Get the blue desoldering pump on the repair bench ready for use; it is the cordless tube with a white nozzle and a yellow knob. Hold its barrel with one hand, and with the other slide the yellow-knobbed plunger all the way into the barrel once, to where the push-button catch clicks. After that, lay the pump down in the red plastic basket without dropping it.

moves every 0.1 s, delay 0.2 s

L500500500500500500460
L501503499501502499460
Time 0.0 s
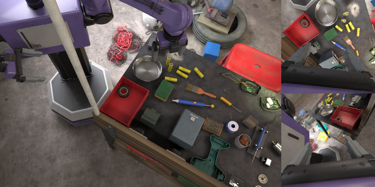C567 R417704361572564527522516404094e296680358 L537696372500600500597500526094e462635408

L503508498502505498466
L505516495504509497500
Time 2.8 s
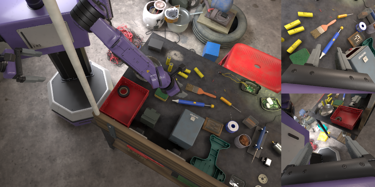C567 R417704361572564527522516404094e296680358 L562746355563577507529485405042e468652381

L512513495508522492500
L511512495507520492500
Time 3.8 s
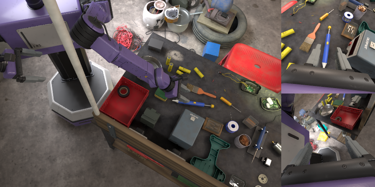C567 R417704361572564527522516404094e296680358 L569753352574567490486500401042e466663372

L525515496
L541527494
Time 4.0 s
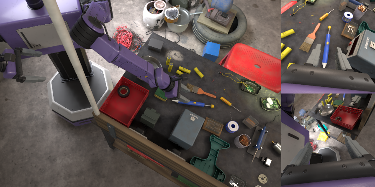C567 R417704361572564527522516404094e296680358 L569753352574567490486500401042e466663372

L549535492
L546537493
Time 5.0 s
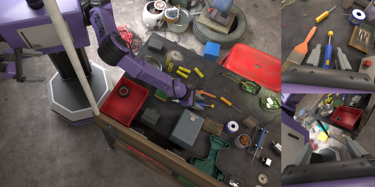C567 R417704361572564527522516404094e296680358 L590771350573567490486500401042e487680366

L499500500500500500460
L499500500500500500460
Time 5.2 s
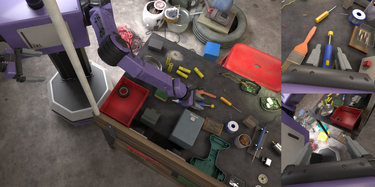C567 R417704361572564527522516404094e296680358 L591771350574567490486500401042e487681366

L499500500500500500479
hold
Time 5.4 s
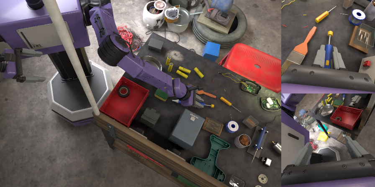C567 R417704361572564527522516404094e296680358 L590771350574567490486500401019e487681366

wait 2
R500500500500500500460 L498490500500501500500
R500500500500500500460 L496480501500503500500
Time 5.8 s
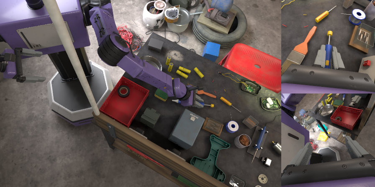C567 R417704361572564527522516404094e296680358 L590771350573567490486500401018e487680366

R500500500500500500460 L493469501500509500500
R499500501500500500460 L490464502500514500500
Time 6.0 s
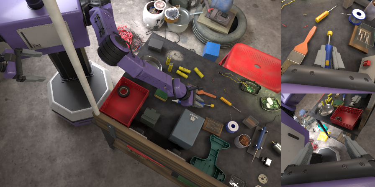C567 R417704361572564527522516404076e296680358 L590771350573567489486500401018e486680366

R499499501500500500460 L488463502500520500500e501457523
R500499501500500500482 L486465502500523500500e505456527
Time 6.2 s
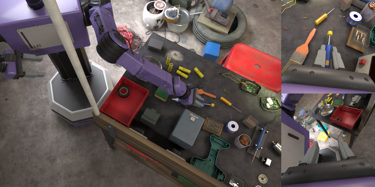C567 R417704361572564527522516404048e296680358 L589767349573567487483500402018e486676368

L484469501500525500500
R500500500 L483472501500526500500
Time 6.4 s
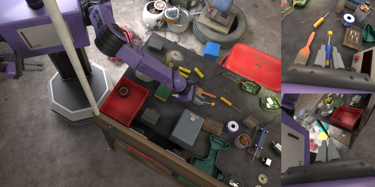C567 R417704361572564527522516404007e296680358 L587761350572567480473500404018e485669371

L482475501500526500500
L482477502500526500500
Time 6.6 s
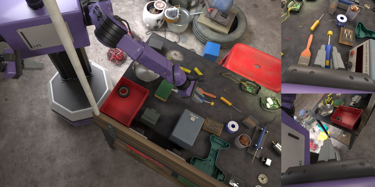C567 R417703361572564527522516404000e296680358 L585755350568567471460500408018e486662375

R500500500 L481479502500526501500
L480481502500526501500e520471543
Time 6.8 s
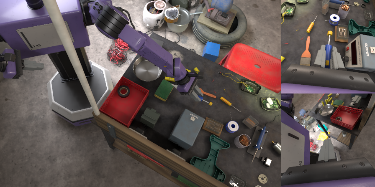C567 R417703361572564527522516404000e295680358 L582751350564567461448501415018e487656380

L479482502500527501500
L478483502500527501500
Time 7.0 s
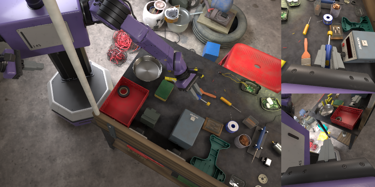C567 R417704361572564527522516404000e295680358 L580748350559567455439501421018e489652386

L477485503500527501500
L476486503500526500500e509488528
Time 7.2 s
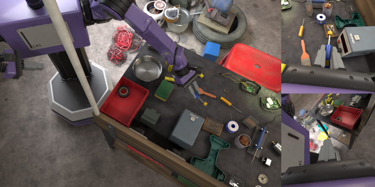C567 R417704361572564527522516404000e296680358 L577745350552567447428501431018e491647393

L476487504500526500500e503493517
L475487504500526500500e498496506
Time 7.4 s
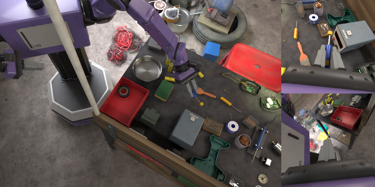C567 R417704361572564527522516404000e296680358 L573742350543567440419500442018e494644399

L474488505500526501500e497498502
L472489505500526501500e500497506
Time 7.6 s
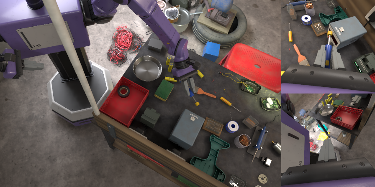C567 R417704361572564527522516404000e296680358 L568739351532567433409501458018e495642403

L471490506500526501500e504497511
R501501500 L471491506500526501500
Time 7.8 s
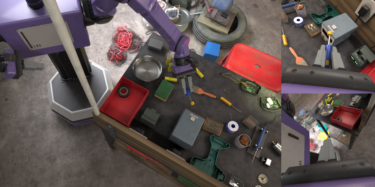C567 R417703361572564527522516404000e296680358 L564737351522567429404501471018e494642404

R504506498 L470492506500527500500
R509512495 L468492506500527500500
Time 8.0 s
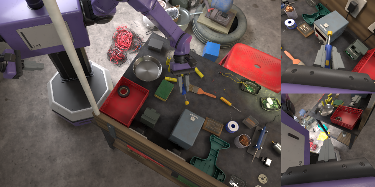C567 R417704361572564527522516404000e296680358 L561736352514567427402500481018e494641405

R516520492 L467493506500527500500e500498506
R523527489 L465493507501526500500e498499501
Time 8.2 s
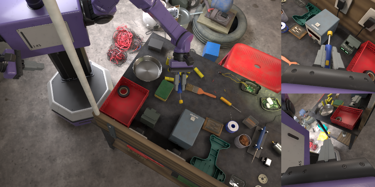C567 R417704361572564527522516404000e296680357 L555734353501567426400500499018e495640408

R528533487499499500500 L464494507501526500500e498498502
R533535486 L462495507501526500500e500497507
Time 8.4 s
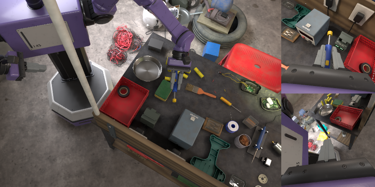C567 R420707360571564527522516404000e297680356 L549733353490567426401500514018e495640410

R536536487497497499500 L460496508500527501500e501497510
R538535488496496499500 L457497509500527501500
